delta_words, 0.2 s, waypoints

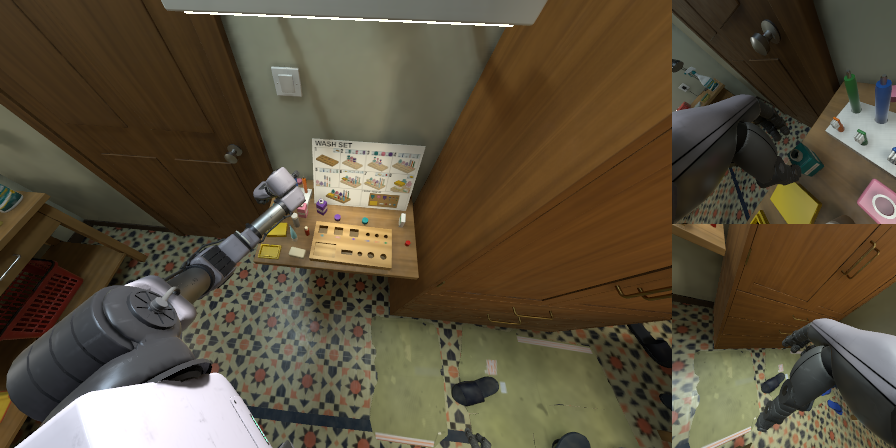R 310 772 -224, 0 100 0, 71 0 70, 96, tips 15 -12 123, 26 105 124, 5 106 125, -16 106 122, -40 102 103. L -256 742 537, 0 100 -1, 86 -1 -51, 47, tips 15 -16 124, 23 -78 125, 5 -78 125, -11 -40 66, -27 -37 60. Base. Head 45 60. Camera 856, 0 87 50, 100 0 0

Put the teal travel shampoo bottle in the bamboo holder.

R right 0 tipaway 0t500500500i500500500r500500500 L left 1 down 6 away 2 ccw 1 close 1t500500500i500500500m500501500r500500500l500500499 B500500500
